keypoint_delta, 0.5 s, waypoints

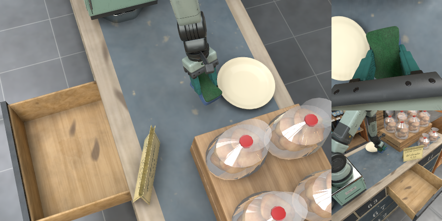R 177 1044 530, 28 89 -36, -85 6 -52, 49. Camera 2013, 4 92 39, 100 -5 0

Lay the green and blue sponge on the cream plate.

R599506526507501543542502515
